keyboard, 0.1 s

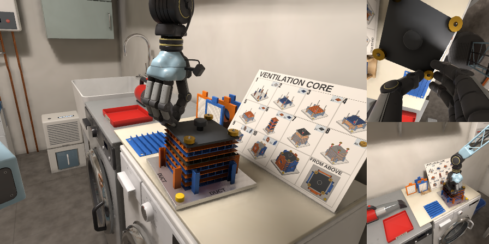R -29 224 629, 0 100 0, -69 0 -73, 21, tips 0 -21 176, 30 14 177, 0 23 179, -30 15 177. Base. Camera 402, 1 36 93, 100 -3 0

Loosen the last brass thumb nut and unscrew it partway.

> q2 x15
